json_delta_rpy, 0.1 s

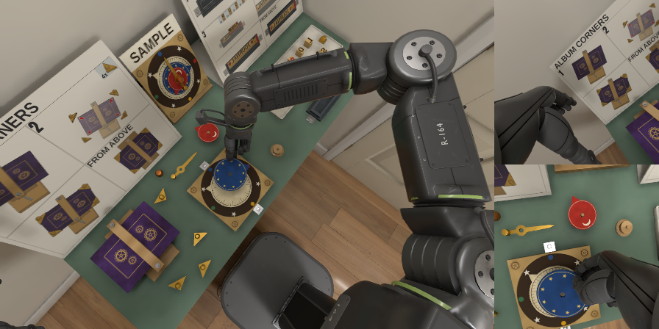R 447 -190 82, -48 64 -61, 36 -48 -79, 0, tips 18 54 94, 20 63 106, 5 62 105, -8 34 56, -18 33 50. L 524 222 255, 0 0 -100, -100 0 0, 81, tips 13 10 103, 18 -89 104, 3 -90 105, -11 -90 102, -24 -88 86. Base. Camera 347 -50 685, 11 -26 -96, -78 -62 8

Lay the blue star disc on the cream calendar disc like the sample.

{"right": {"position": {"x": -1.8, "y": 4.7, "z": -2.6}, "rotation": {"roll": 0.0, "pitch": 0.0, "yaw": 4.1}}}
